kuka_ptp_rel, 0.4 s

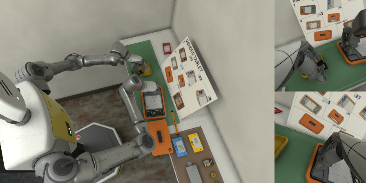R joints 53 15 -73 93 14 -96 113, 641 57 22, 13 14 -98, 89 -46 5, 0, tips 18 41 122, 19 60 124, 7 49 67, -11 47 60. L joints 23 36 -24 113 43 -72 35, 626 196 55, -7 -32 -95, -97 23 -1, 18, tips 16 -27 123, 18 -72 124, 7 -49 67, -11 -47 60. Torso joints 741. Base. Camera 373 -367 1075, 15 39 -91, 88 -47 -6

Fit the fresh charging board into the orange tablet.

R: PTP_REL {A1 -0.76, A2 -0.52, A3 -0.25, A4 -1.01, A5 -1.10, A6 0.52, A7 1.32}
L: GRIP(2.4)
